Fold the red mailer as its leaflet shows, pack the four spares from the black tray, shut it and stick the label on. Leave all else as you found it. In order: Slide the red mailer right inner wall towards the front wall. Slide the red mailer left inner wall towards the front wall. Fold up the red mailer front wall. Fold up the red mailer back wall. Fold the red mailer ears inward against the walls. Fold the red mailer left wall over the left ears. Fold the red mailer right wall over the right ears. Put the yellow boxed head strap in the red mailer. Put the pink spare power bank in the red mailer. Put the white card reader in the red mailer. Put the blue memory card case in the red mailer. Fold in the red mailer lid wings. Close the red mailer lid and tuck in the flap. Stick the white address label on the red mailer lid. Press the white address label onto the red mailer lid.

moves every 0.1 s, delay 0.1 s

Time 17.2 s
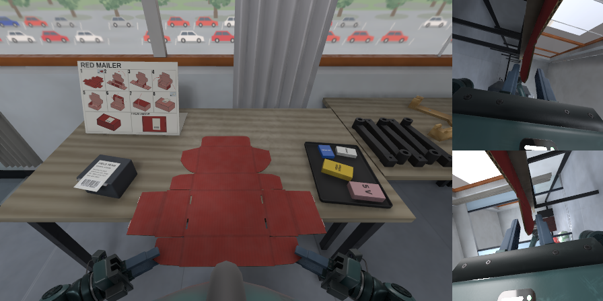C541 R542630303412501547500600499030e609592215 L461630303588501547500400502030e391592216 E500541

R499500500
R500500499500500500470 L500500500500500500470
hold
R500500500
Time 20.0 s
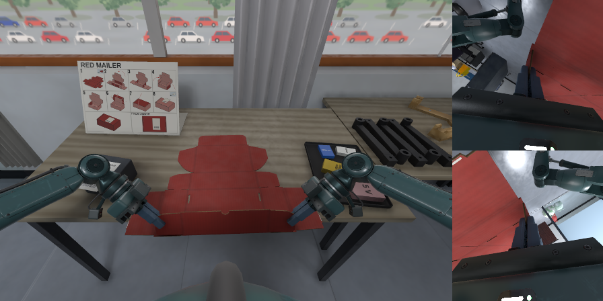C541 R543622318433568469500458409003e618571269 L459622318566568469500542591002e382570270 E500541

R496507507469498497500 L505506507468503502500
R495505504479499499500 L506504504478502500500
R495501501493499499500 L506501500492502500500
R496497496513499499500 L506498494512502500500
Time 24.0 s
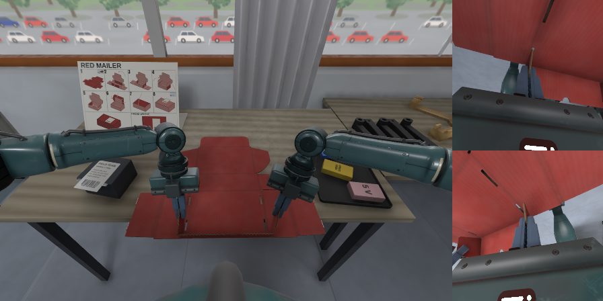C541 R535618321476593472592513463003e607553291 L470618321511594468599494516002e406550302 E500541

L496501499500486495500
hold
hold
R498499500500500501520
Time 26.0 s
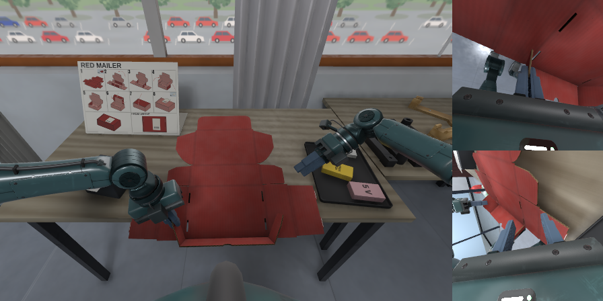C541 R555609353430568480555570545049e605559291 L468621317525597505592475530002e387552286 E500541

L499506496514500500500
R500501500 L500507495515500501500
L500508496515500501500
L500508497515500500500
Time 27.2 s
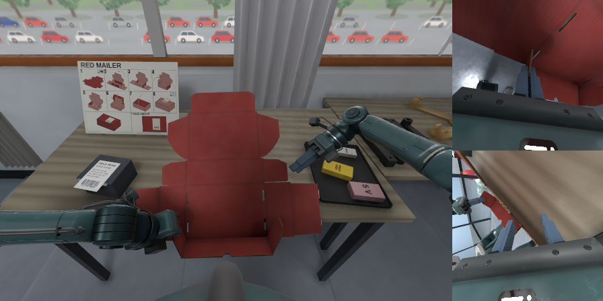C541 R550610353432571480552566554049e603560292 L468625314525589538592466519002e383558279 E500541

R478499498
R478500499
R479499499500500501460 L500500501
R486496497500500501460
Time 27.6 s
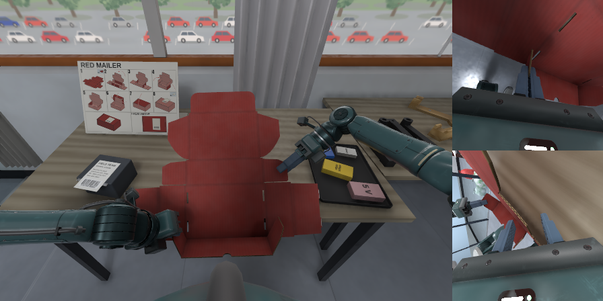C541 R541609353432571481552565555043e602561293 L468625314525589538592466519002e383558279 E500541

R493494495500500500460
R497492494500500500466
R497492493
R497492493
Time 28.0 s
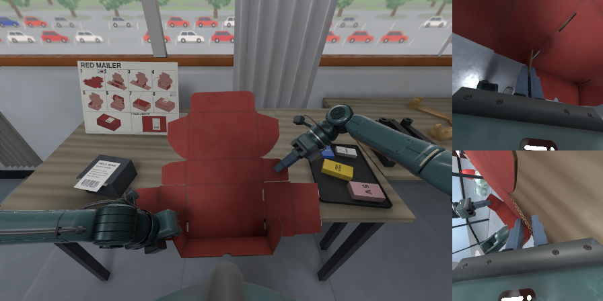C541 R539606350432570480551565556009e604560292 L468625314525589538592466519002e383558279 E500541

R498494494e507493497
Re505494498
R501499499
hold
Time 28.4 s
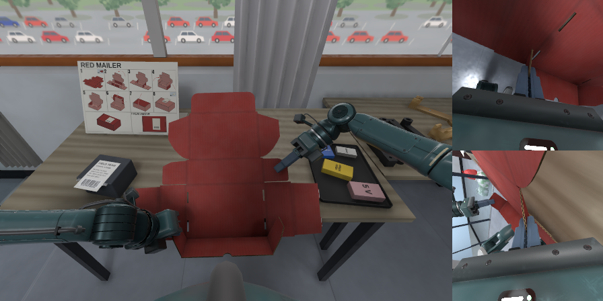C541 R538604348431570481551566555002e606558291 L468625314525589538592466519002e383558279 E500541

L500501501500500501500
hold
hold
R501505503506497502500 L501498502494500501500e504493508
R502510506512494505500 L502495503487499501500
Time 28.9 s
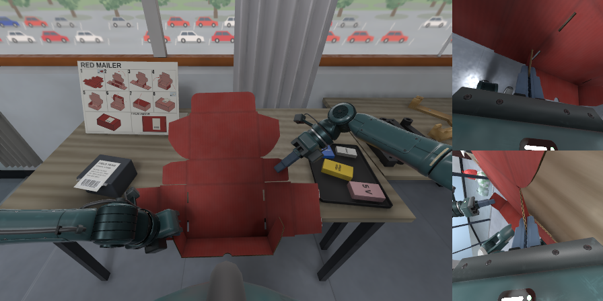C541 R538604348431570481551566555002e606559291 L468625314525589538592466519002e383558279 E500541

R503513506515492507500 L502494504485499501500
R502514506515492507500 L501494504485499500500
R502515505515492506500 L500494505485500500500
R502515505516491506500 L500494506485500500500
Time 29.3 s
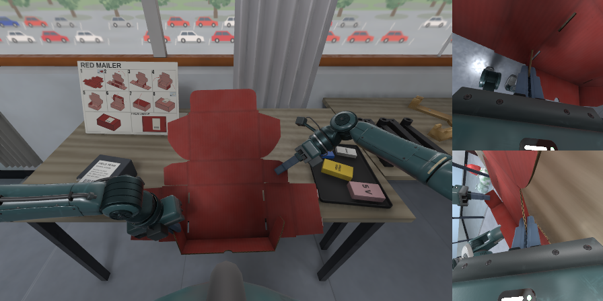C541 R539609351425565486536558573002e605564289 L468622316524596516592472527002e386553285 E500541

R501516504516490505500 L500495506485499500500
R501516504516490504500 L500495506485499500500e510494512
R501516503516490504500 L500496507485500500500
R501517502516490503500 L500496507486500500500
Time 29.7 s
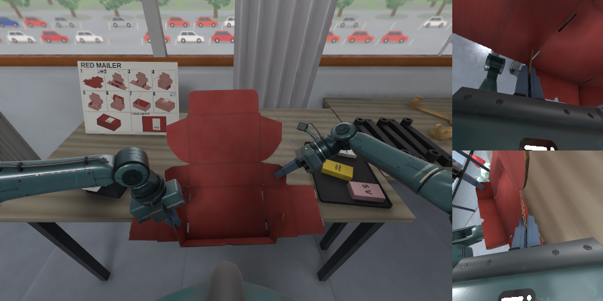C541 R539614352421560488522546586003e604568288 L468620317524597496592478532002e389551289 E500541

R501517501515490502500 L500497507486500500500
R501516500514490501500 L500497507487500500500
R500511500509493500500 L500499505492500500500
R500505500
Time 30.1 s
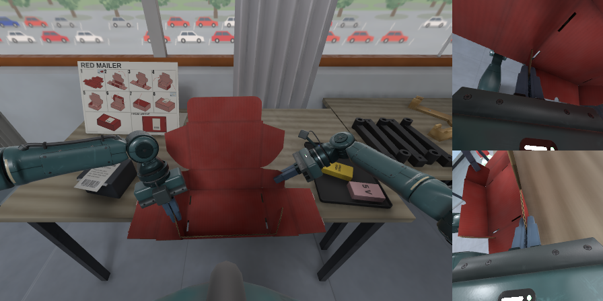C541 R540620353419557490507528596003e601572287 L468618320524593474592486536002e394551294 E500541

R500502500502499498500 L500501501501499500500
hold
L500501501501499500520
hold
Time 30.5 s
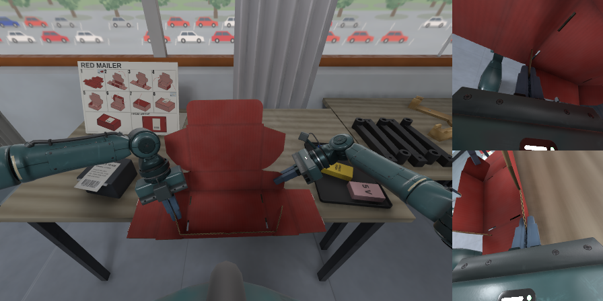C541 R540621353418557490505524597002e601573288 L468618321524593471592487536002e395552294 E500541

hold
hold
hold
hold
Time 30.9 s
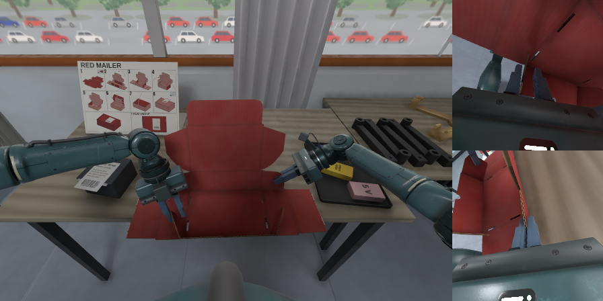C541 R540621353418557490505525597002e601573287 L469618321525593472592487537022e395552294 E500541

L498497501500501500512
L492480508502505498500
L486463514505511495500
L483469515510520491500
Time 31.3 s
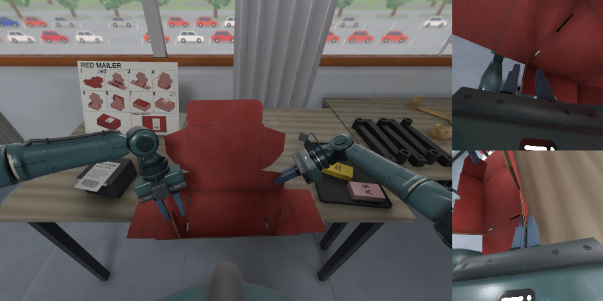C541 R540621353418557490505525597002e601573287 L467615322525593472593485534033e394550294 E500541

L483486512515529488500e485494487
R500501500 L484496510517534486500e485500485
L484496510517535485500e486502485
L483496510516534485500e487504485
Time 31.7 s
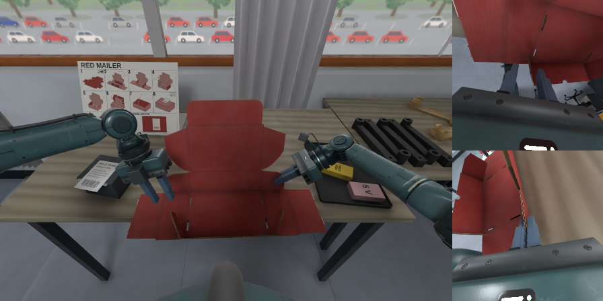C541 R540621353418557490505524597002e601573287 L459606328532593481593465486034e386548287 E500541

L484496511517534485500e489502487
L484499513517535485500
L485502516518535485500
L488513525517535485500
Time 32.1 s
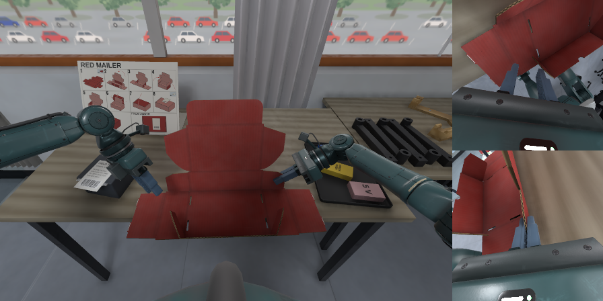C541 R540621353418557490505524597002e601573287 L452605333543589484564457436034e383550283 E500541

L492524535517534486500
L495531540516532487500
L496533541516530487500
L497526530512522491500
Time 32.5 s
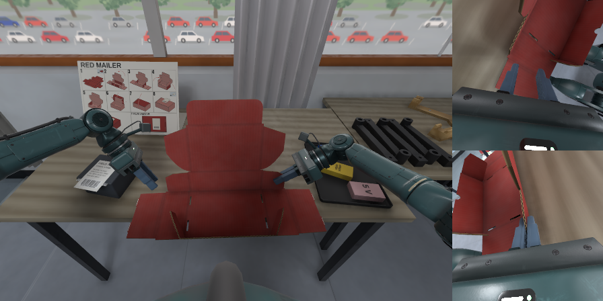C541 R540621353418557490505525597002e601573287 L449615348553583481517467407034e394559291 E500541

L499513514506510496500
hold
hold
L502500500
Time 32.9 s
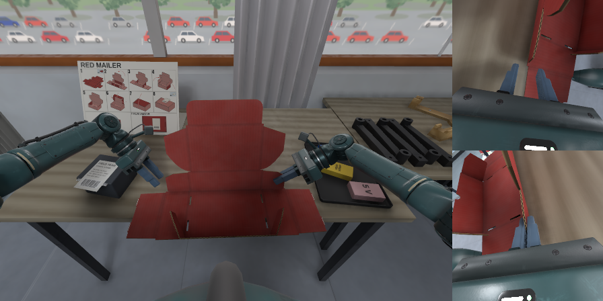C541 R540621353418557490505524597002e601573287 L448620354555581479502474403034e398561294 E500541

L508502499
L515503499
L519505499
L519505499e506500504
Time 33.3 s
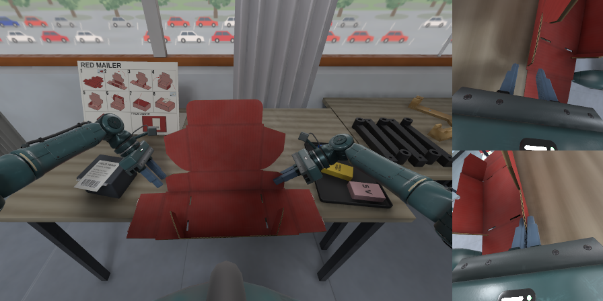C541 R540621353418557490505524597002e601573287 L453621353555581480502474403034e400562295 E500541

L519504499500499500500
L517503499
L511503499
hold
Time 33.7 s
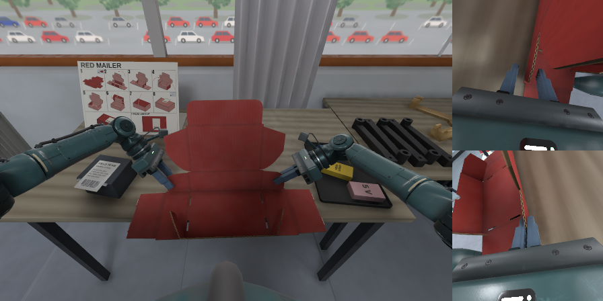C541 R540621353419557490505525597002e601573287 L460623353555581480503474403034e402562296 E500541

hold
L500500500500500500466
hold
hold
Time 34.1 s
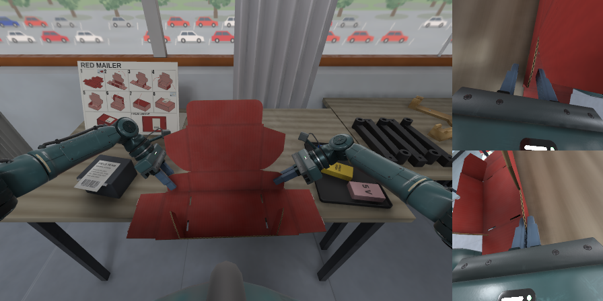C541 R540621353419557490505525597002e601573287 L460623353555581480503474403024e402562296 E500541

hold
hold
hold
hold
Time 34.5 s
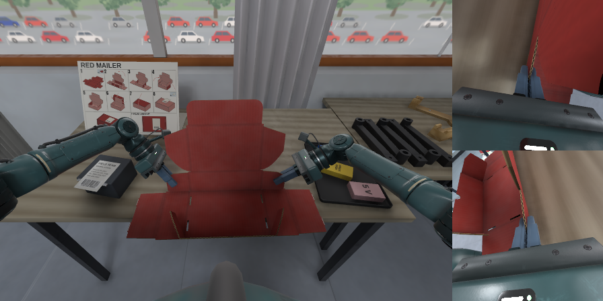C541 R540621353419557489505525597002e601573287 L461623353555581480503474403002e402562296 E500541

hold
R503501500512494494500 L499500498511501500500
R506501499523489490500 L499500495523502501500
R507501496529490487500e524490485 L499500492529502501500
R506502495530495486500e530489478 L498501492529503502500
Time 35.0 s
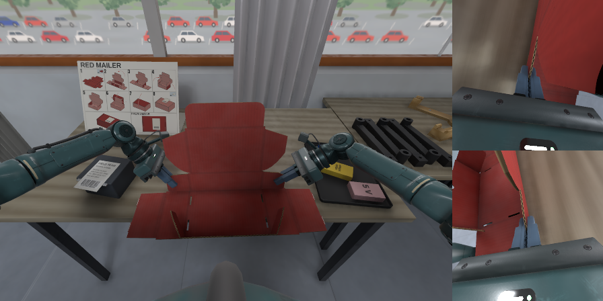C541 R540621352422562492498510600003e603572286 L461622352555583493501490400002e396562291 E500541

R506503494531498486500 L498502492529504503500
R505502494531500487500 L497502493529504503500
R504501494531500491500 L497503493529503504500
R504502494530499494500 L496504493529503504500
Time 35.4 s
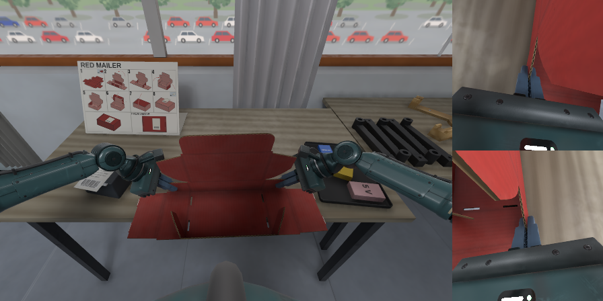C541 R541622349434572522490463592003e617569273 L461622348554578530496538408002e382562276 E500541

R504503494530498496500 L497505493528503505500
R504503495528499497500 L497505494526502505500e493516474
R504501498518500498500 L497504496517501504500e496515480
R503500501506501499500 L496503498504500502500e499505493
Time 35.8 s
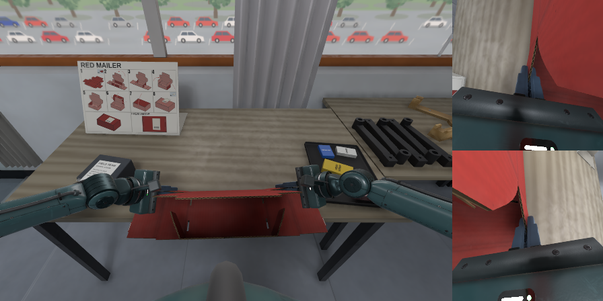C541 R541623346435562544486433573002e621570265 L462623346553565554491568427002e379565269 E500541

R503499505490502500500 L496501503489499500500
R504498508478503500500 L496500506477498499500
R503497509471504500500 L496499508469497499500
R503497510466505500500 L496499508464496498500
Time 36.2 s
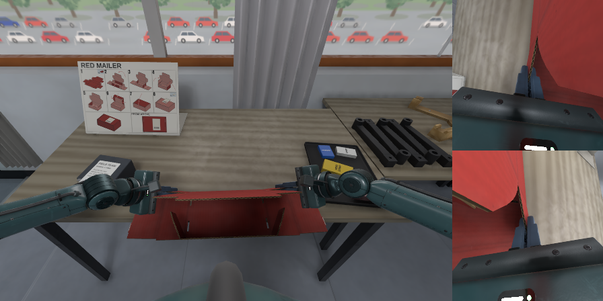C541 R541623347436566539487441580002e619569268 L461623347554570548493560421002e380564271 E500541

R503497511463505500500e476493539 L496499508461495499500
R503498511462505499500 L496500509461495499500
R502499510463505498500 L496501509462496500500
R502500509467504498500 L496502508466497500500
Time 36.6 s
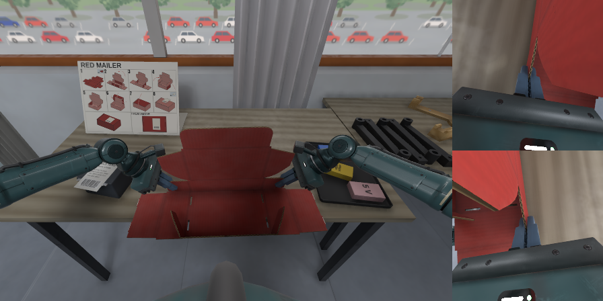C541 R541622351436577504493488599002e609567283 L461622350555583510499512401002e389562285 E500541

R502501509471503498500 L497502507470497501500
R502499503480510496500 L497501504479493502500
R501497496491520493500 L498500498490489505500
R501496490499527490500e539493475 L498499494497485507500
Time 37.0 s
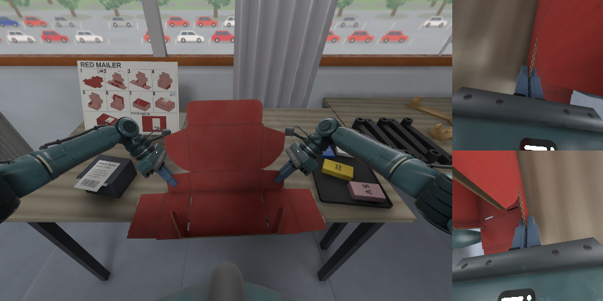C541 R541622353437575479505531595002e598566293 L461622353556580479507470405002e402563295 E500541

R499495488501531489500e539488475 L499498492499484507500
R497495488500534488500 L499498492499482507500
R495495487500536488500 L500498492499481508500
R492495488500536488500 L500498493500481507500
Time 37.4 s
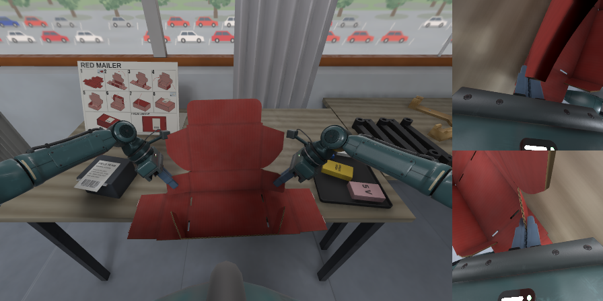C541 R540621348447584506551526582002e612562283 L462622350554584491532470410002e394561290 E500541

R490495489500534489500 L501498494500481506500
R488497490499535489500e493501507 L502498495501481505500e488490493
R486498491499537489500 L503498494501479505500
R484499493499539488500 L504498495502478505500
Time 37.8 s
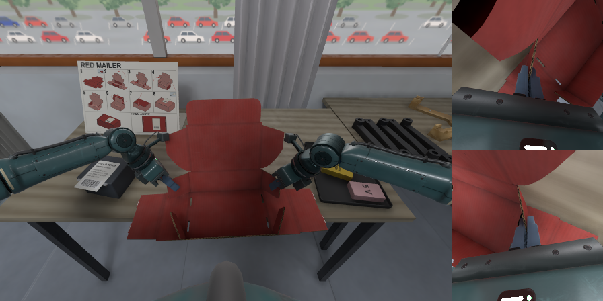C541 R536619345468591527585515551002e612560284 L463621347548588503554473421002e390558288 E500541

R482500496499541488500 L506498495503478505500
R481501498498543488500 L508498495504477505500
R481502500498544488500 L509498496504476505500
R481502503498544488500e433507526 L510498496504476505500
